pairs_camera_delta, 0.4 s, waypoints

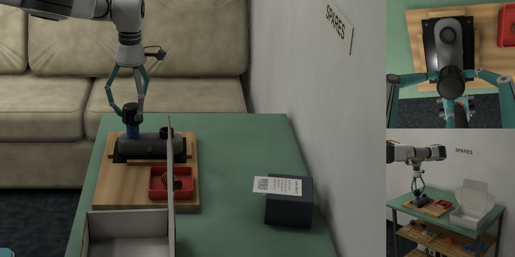R -166 -42 1736, -1 90 44, -54 36 -76, 47, tips 0 -30 198, 26 15 199, -26 15 199. Base. Camera 862, 1 -90 -44

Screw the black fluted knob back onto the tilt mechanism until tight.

position x=+0 y=+10 z=+6 rotation rx=+0.0 ry=+0.0 rz=-0.1 grip=-15 thumb thumb_x=+0 thumb_y=+23 thumb_z=-6 index index_x=-30 index_y=-17 index_z=-11 middle middle_x=+30 middle_y=-17 middle_z=-11 | base forward=+0 left=+0 turn_left=+0.0
